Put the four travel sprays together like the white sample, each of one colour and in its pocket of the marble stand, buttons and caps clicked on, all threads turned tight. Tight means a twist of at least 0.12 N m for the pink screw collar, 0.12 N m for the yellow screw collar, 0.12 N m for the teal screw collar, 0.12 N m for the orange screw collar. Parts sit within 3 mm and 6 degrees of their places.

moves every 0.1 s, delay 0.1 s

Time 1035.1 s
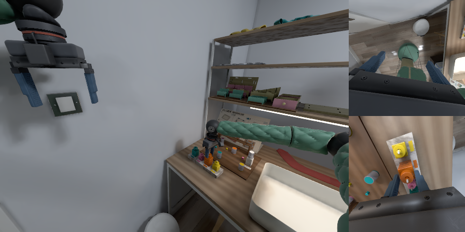C521 R559634411500600500419500442040e660563335 L433520321500600500596500528110e330500257

hold
hold
hold
R499499499500504500493
R499499499500522500504
R499499499500541500500e497500505
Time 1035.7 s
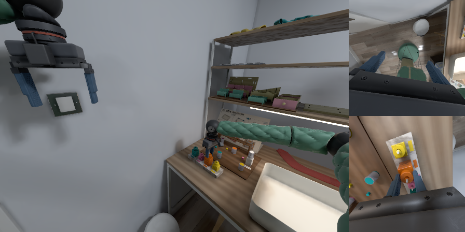C521 R559634411500600500415500447032e660563335 L433520321500600500596500528110e330500257

R500499499500551500500
R500499499500554500500
R500499499500554500500e497501505
R499499499500554499500
R499499499500553499500
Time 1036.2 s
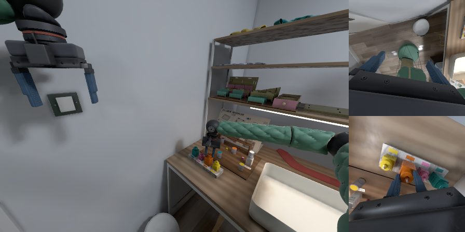C521 R559634411500600500407500537032e660563335 L433520321500600500596500528110e330500257

R499499498501553500500e496501505
R500499498501553500500
R500499499500554500500
R500499499500553500500e496502505
R499499499500554500500
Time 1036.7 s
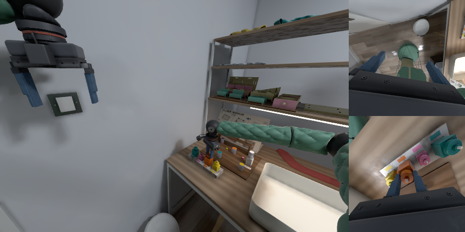C521 R559634411500600500479500598032e660564335 L433520321500600500596500528110e330500258

R499499499500553500500e496500505
R500499499500553500500
R500499498500554500500
R499499498500554500500e496501505
R499499498500553500500
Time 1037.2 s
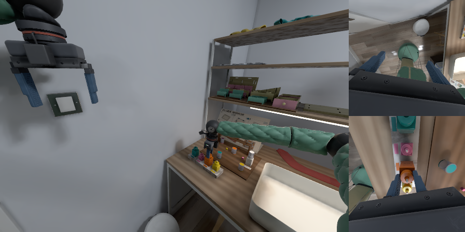C521 R559635411500600500569500572032e660564335 L433520321500600500596500528110e330500257

R499499499499554500500
R499499498499553500500e496502505
R499499498500553500500
R499499498500552500500
R499499499500553501500e497500504
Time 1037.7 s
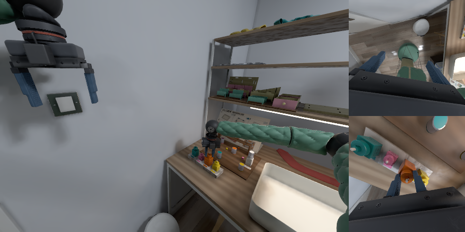C521 R559635411500600500598500481032e660564335 L433520321500600500596500528110e330500257

R499499499500553501500
R499499499500554500500
R500499498500553500500
R500499498500554500500e497499504
R500499498500554500500
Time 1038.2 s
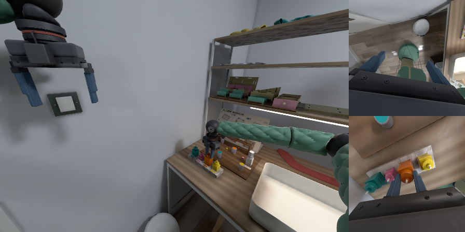C521 R559635411500600500540500408032e660565335 L433520321500600500596500528110e330500257

R499499499500550500500
R499499499500532500500
hold
hold
hold
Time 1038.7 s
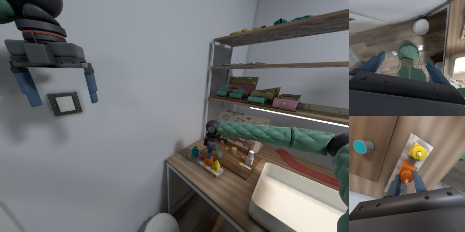C521 R559635411500600500483500401032e660565335 L433520321500600500596500528110e330500257

R499499499500500500510
R499499499500500500508
hold
hold
R500497498500488500500
R500497498500467500500e496498505
